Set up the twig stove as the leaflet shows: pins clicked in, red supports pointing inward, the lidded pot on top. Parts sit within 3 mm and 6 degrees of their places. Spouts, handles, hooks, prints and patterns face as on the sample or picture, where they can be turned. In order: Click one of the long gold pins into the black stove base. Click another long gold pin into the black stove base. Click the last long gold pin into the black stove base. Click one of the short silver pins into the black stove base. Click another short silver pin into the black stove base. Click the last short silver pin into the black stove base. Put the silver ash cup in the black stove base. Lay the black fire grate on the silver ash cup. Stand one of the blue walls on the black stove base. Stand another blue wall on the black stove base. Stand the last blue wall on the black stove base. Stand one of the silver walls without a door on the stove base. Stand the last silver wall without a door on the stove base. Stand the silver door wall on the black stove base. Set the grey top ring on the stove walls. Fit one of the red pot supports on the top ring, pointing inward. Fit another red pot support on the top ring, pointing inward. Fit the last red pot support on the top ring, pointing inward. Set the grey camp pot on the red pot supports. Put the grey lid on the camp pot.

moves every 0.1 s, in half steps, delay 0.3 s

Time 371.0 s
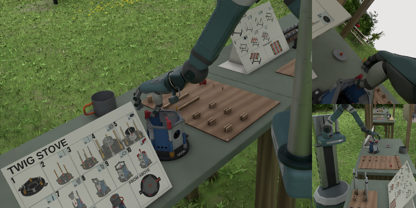C529 R480647505472595517419467549036t515521624i521572625m504572625e565536459

R498492498
R495482495498500498500
R495466497497500494500
R496456499494500491500
R498462500494500491500
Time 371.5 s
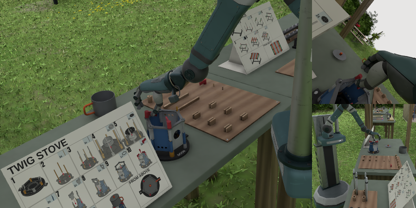C529 R480646505472595517419468549036t515521624i521572625m504572625e566535459

R500476500497500492500
R500488500
hold
hold
hold
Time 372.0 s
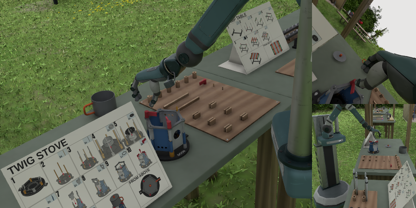C529 R480637505479597513417475550036t515521624i521572625m504572625e570531456

hold
R503502506t500503500m500499500
R509506517500504500500t500510498i500496499m500497499
R519510535500508498500t500504500i500500501m500499500
R528514554500510498500t500509498i500495499m500497499
R537518570498514498500t500499500i500501500m500499500
R545522581497518496500t500506499i500495499m500497499
